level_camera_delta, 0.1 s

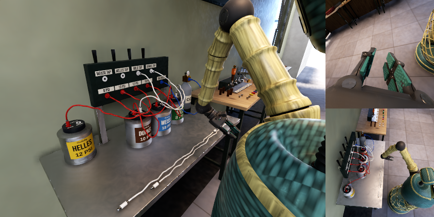R 408 488 779, 75 57 -33, -66 58 -48, 32. Base. Camera 638, 0 39 92, 100 0 0

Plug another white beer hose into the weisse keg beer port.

R520503516484474495500 B500500500
